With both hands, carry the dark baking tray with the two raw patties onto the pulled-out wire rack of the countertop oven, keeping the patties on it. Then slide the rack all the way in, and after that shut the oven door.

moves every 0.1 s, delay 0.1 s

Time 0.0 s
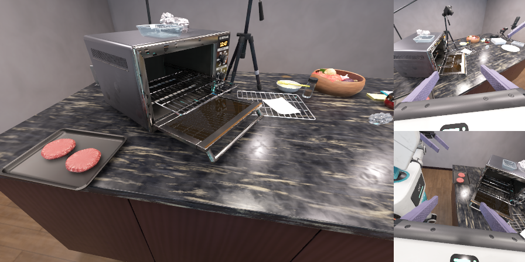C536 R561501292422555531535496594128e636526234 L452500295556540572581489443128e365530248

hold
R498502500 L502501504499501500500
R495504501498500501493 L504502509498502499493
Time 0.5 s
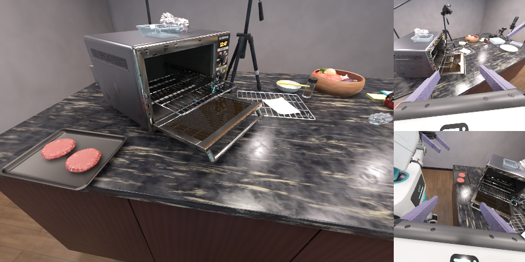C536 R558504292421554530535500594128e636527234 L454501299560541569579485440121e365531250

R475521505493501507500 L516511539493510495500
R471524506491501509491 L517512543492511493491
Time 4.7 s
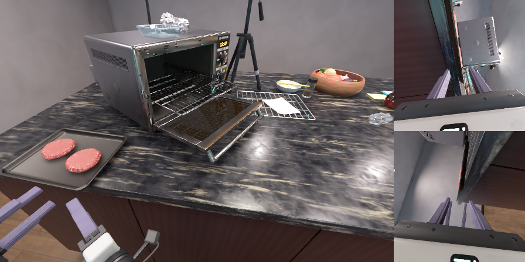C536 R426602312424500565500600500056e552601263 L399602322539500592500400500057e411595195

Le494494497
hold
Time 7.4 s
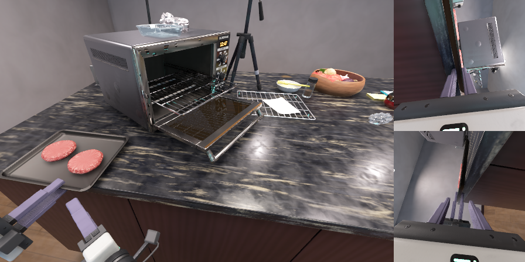C536 R426602312424500565500600500056e552601263 L407602331534501594500400501018e408594195

L521499489501497500500
L518499491501497500500
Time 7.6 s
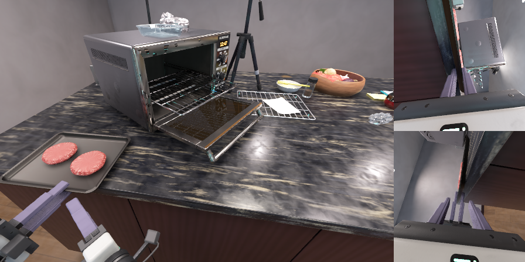C536 R426602312424500565500600500056e552601263 L410602329531501595500400501018e411593193

L515499494501498500508
L510499496501499500500
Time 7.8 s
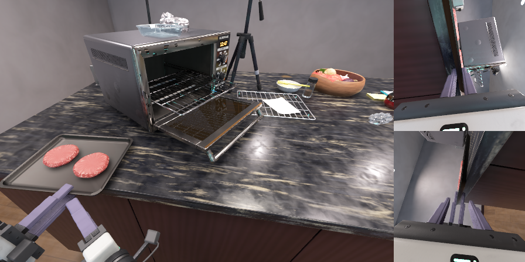C536 R426602312424500565500600500056e552601263 L415602327527501596500400501018e416593189

L505499498501500500525
L501499499
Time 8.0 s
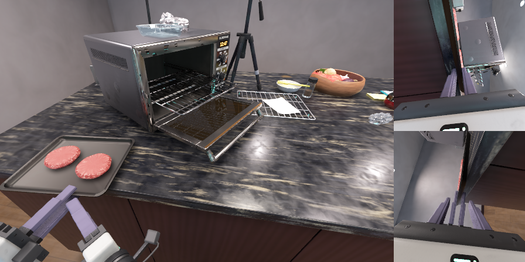C536 R426602312424500565500600500056e552601263 L416602326526501596500400501018e417593189

hold
hold
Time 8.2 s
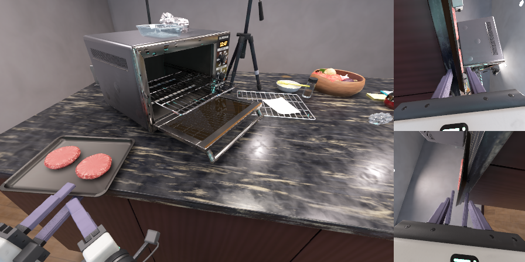C536 R426602312424500565500600500056e552601263 L417602326527500596500400500043e418593189

L500500500
hold
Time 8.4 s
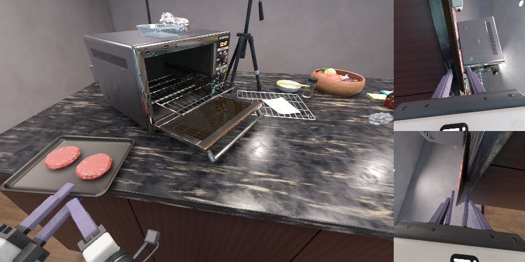C536 R426602312424500565500600500056e552601263 L417602326527500596500400500043e418593189

hold
R500500502 L497500501500501500500
R501500505500500500495 L493500502500502500500
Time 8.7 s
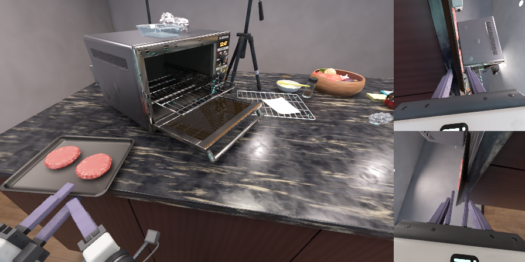C536 R426602312424500565500600500056e552601263 L416602326527500596500400500043e417593189

R500500509 L487501503500504500500
R501501512500500500490 L481501504500506500497
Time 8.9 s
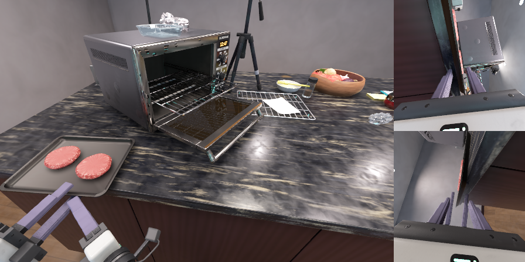C536 R426602314424500565500600500056e552600264 L414602327530500595500400500043e414593191

R501501514e499495507 L477500505500507499500
R501501516500500500496e499494508 L476500506500507500500
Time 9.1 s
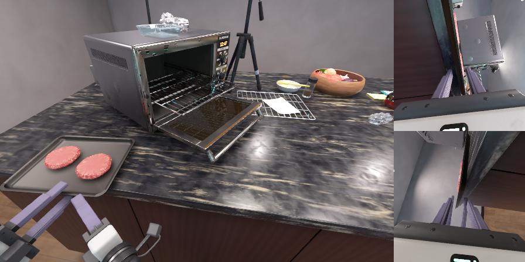C536 R426602316424500565500600500046e552600264 L410602328534500594500400500043e412593192

R500500516 L475500506500508500500
R500500516500500500497 L475500506500508500500
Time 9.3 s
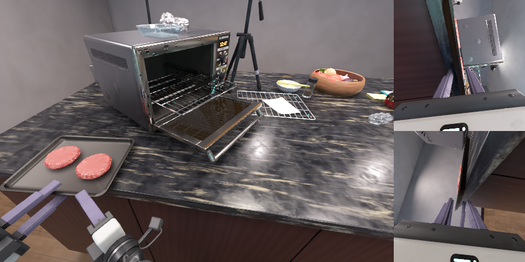C536 R426603320424500565500600500042e552599266 L404602329539500592500400500040e407593196

R500500514 L477500505500506500500
R501500512500500500490 L481500504500505500489
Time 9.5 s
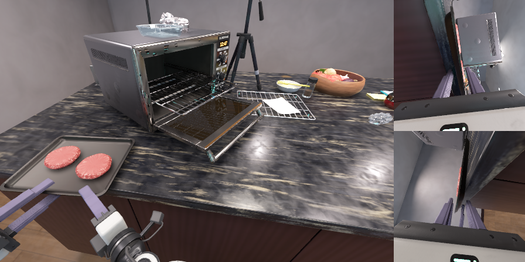C536 R426603324424500565500600500039e552598267 L398602330546500589500400500040e399592203

R501499508 L487500503500504500500
R500500505 L493500502
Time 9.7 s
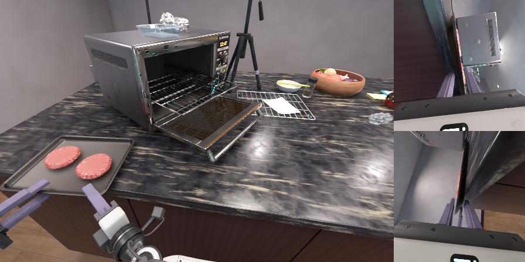C536 R426602326424500564500600500029e551597268 L395602331548499587500400500029e397592205

R500500502 L497500501
hold
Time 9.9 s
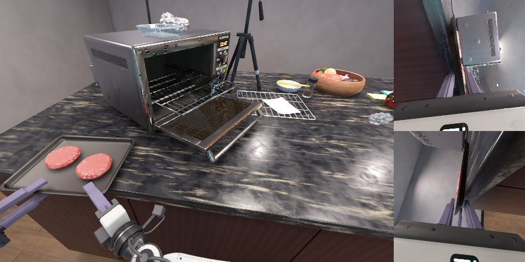C536 R426602327424500564500600500029e551597268 L394602331549499587500400500029e396592207

L500500500
R500500500500500500480 L500500500500500501481
hold
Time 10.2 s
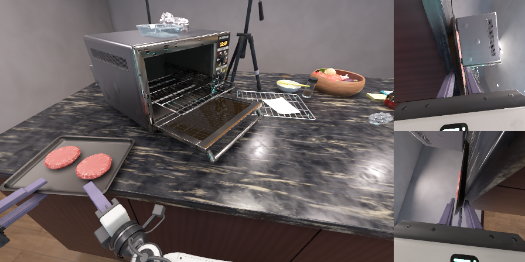C536 R426602327424500565500600500029e551597268 L394602331549500587500400500029e396592207

hold
hold
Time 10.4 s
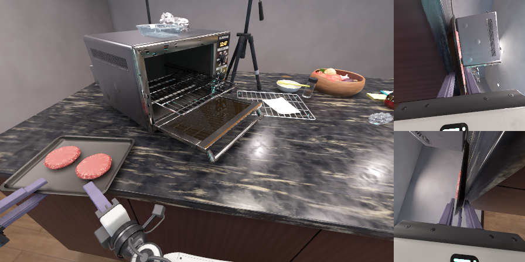C536 R426602327424500564500600500026e551597268 L394602331549500587500400500018e395592207

hold
hold
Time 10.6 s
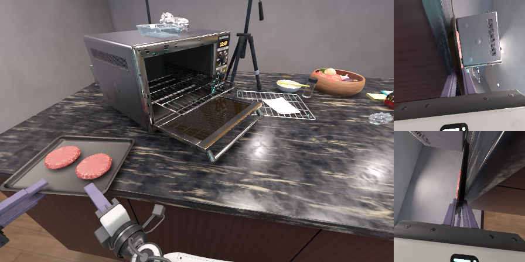C536 R426602327424500564500600500018e551597268 L394602331549501587500400500018e395592207

R500500499500500500491 L500499500500500499491
R500500499500500500491
hold
R500499500 L500498500
R500497500 L500497500
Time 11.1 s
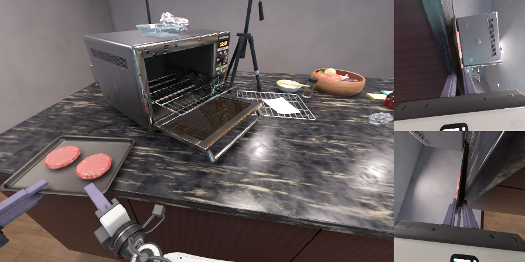C536 R426602327424500565500600500018e551597268 L394602331549501587500400501018e395591206

R500492500 L501492500
R500488500 L501487500
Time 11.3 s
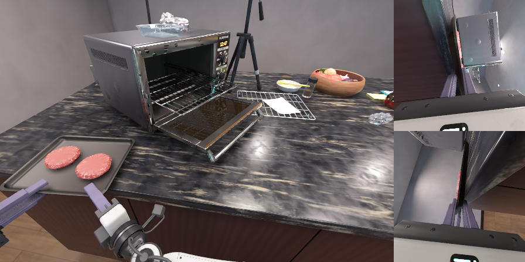C536 R426602327424501565500600499018e551597268 L394602331549501587500400501018e395591206

R500484499 L501483500
R500484499 L501483500
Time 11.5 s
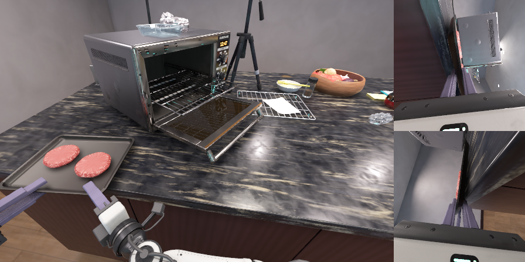C536 R426599327424501564500600499018e552595270 L394599331549502587500400502018e394589205

R500488500 L500487500502500500500
R500492500 L500491500
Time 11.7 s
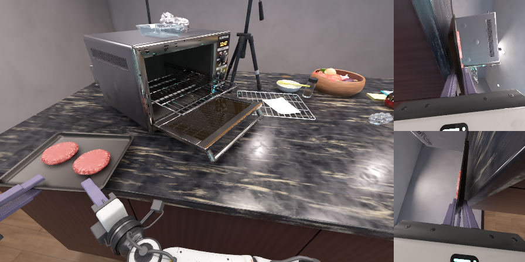C536 R426597327424501565500600499018e552594271 L394597331549502587500400502018e393588205

L500494500
hold
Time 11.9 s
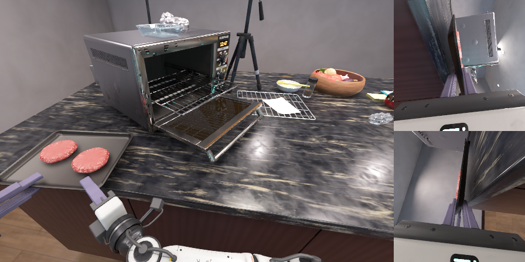C536 R426595327424501565500600499018e552594272 L394595331549502587500400502018e393588205

L501498499503500499500
hold
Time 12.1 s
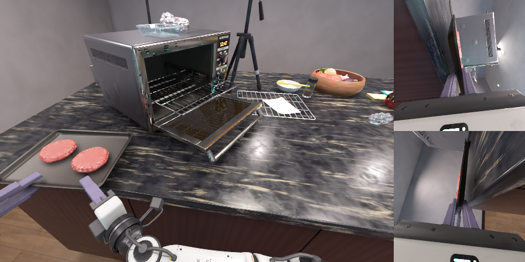C536 R426595327424501565500600499018e552594272 L394595331549502587500400501018e393588205

L501498500
R501499499 L501497500
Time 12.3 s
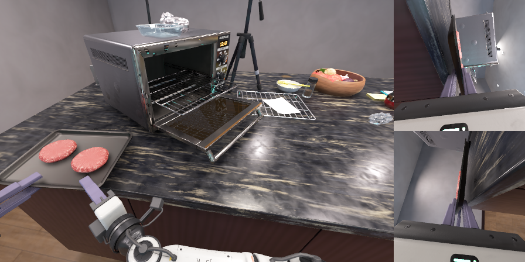C536 R426595327424501564500600499018e552594272 L394595331549501587500400501018e393588204

R503497497 L504495498503501499500
R507494495501499500500 L508492496503502499500
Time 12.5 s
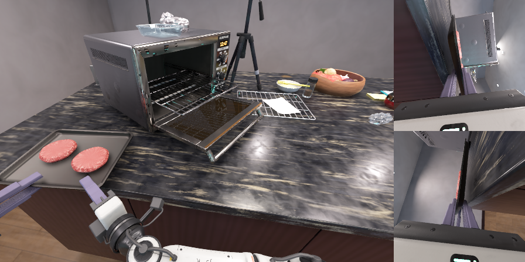C536 R427595327424501565500600499018e552594272 L394595331549501587500400501018e393588205

R513489491501497500500 L515487492503503499500
R520484487500495500500e528491510 L522483489502505499500
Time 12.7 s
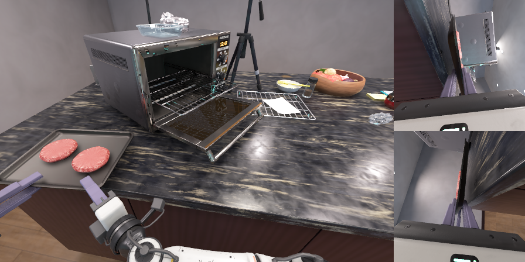C536 R428594326424500565500600500018e554594272 L395594330550500587500400500018e394588204

R525480484500494501500e535488512 L528479486502508499500
R529478483501493501500 L532476485502509499500
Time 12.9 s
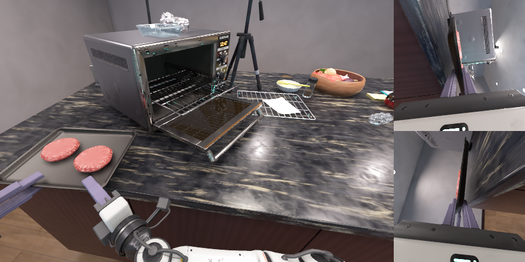C536 R432590323423501563501600499018e559592274 L400591328551500586500400500018e394587201

R532476481501493500500 L536474485502510499500
R535474481501494500500 L539473485503510499500
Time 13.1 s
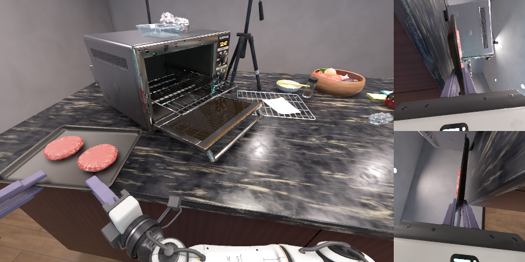C536 R441584319420501560500600499018e572587277 L409584324557501582500400501018e394583196

R538475481501494501500 L542473485503511499500
R540475482501493501500 L545473486502511499500e499497498
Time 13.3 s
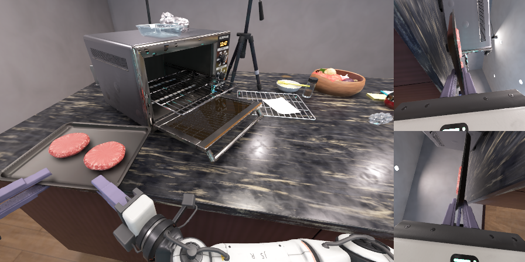C536 R449579315418501557500600499018e581584277 L418579321562500579500400500018e394581194

R542475484501494500500 L546474489502512499500e498502503
R543476486501495500500 L548474491503512499500e495503509
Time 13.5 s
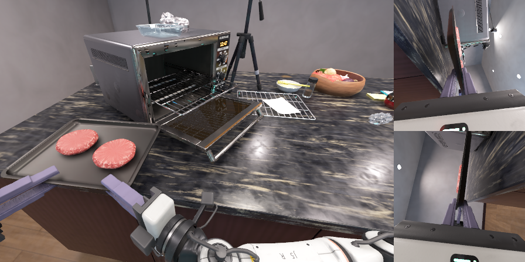C536 R458573311416500555500600499018e592579277 L428573318567501574500400501018e393580194

R543478488501495500500 L548476494503512499500e487499514
R544480491 L550478496502513499500e481498521
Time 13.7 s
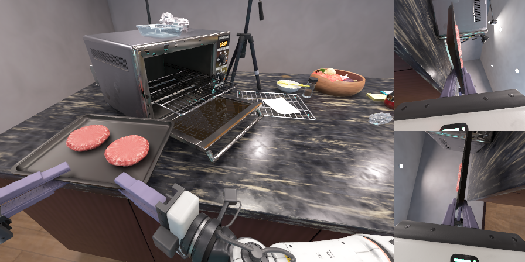C536 R466570309416500554500600500018e597576275 L435570317571500571500400500018e392580195

R545482495500496500500 L550481500502513499500e476497530
R545483498 L551482503502512499500e473495539
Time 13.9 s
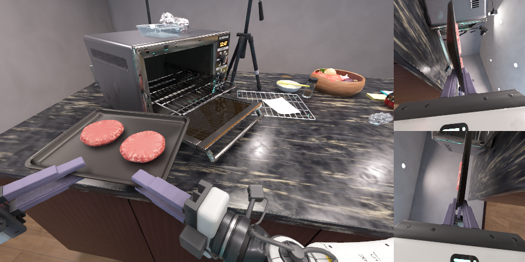C536 R478564307415500552500600500018e614567267 L449564316578500563500400500018e385577202

R545486503501498500500 L550484506502511499500e473493547
R544488507 L548486509503511499500e474490556
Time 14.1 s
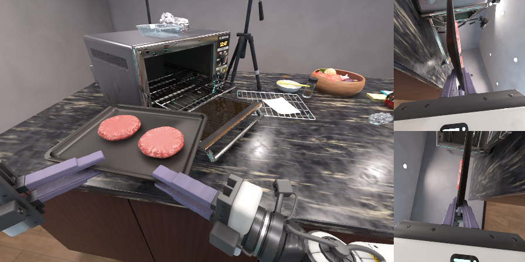C536 R489561307414500552500600500018e623562258 L460561318582500557500400500018e378574212

R540491511500499500500 L544489511502510499500e477487560
R535494513500500500500 L539492513502508499500e483486558
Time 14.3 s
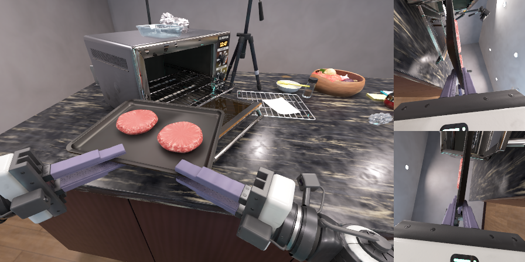C536 R496559308414500551500600500018e627560254 L468559319585500553500400500018e375572219

R530496515500501500500 L533494512502506499500e490487552
R525498515 L528496512502505499500e496490545
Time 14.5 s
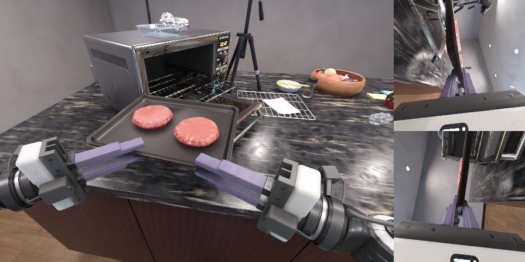C536 R506557311415500552500600500018e632555243 L478557323588500548500400499018e369564238

R522499516501501500500 L524497511502505499500e500494539
R519499517501501500500 L521497511e502496534
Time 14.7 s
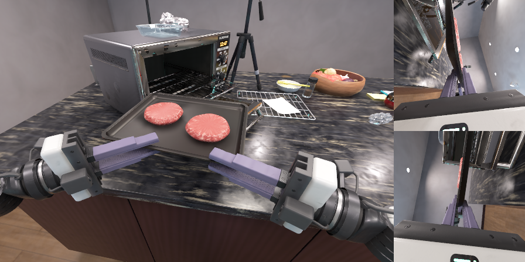C536 R512557314415500552500600499018e634555239 L484557326589500546500400500018e368561247

R518499518 L519497511e504499530
R517499519501502500500 L518498511e507503527
